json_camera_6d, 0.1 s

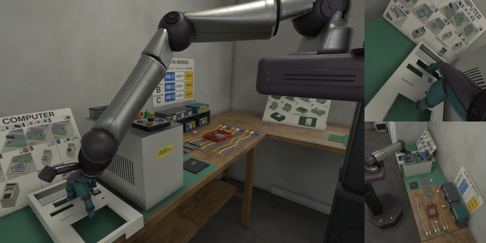R -284 237 561, 0 96 27, -77 -18 61, 90, tips 15 -6 124, 24 99 125, 6 99 125, -10 40 65, -22 39 59. Base. Camera 422, 0 -97 -26
{"arm": {"position": [-0.284, 0.237, 0.561], "rotation": [-0.639, 0.205, -0.741, -0.769, -0.176, 0.615], "gripper": 0.090, "thumb": [0.015, -0.006, 0.124], "index": [0.024, 0.099, 0.125], "middle": [0.006, 0.099, 0.125], "ring": [-0.010, 0.040, 0.065], "little": [-0.022, 0.039, 0.059]}, "base": [0.000, 0.000, 0.000]}

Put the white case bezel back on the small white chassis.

{"arm": {"position": [-0.284, 0.236, 0.562], "rotation": [-0.637, 0.206, -0.743, -0.771, -0.175, 0.612], "gripper": 0.074, "thumb": [0.016, 0.022, 0.125], "index": [0.023, 0.085, 0.126], "middle": [0.006, 0.087, 0.125], "ring": [-0.010, 0.040, 0.063], "little": [-0.021, 0.039, 0.056]}, "base": [0.000, 0.000, 0.000]}
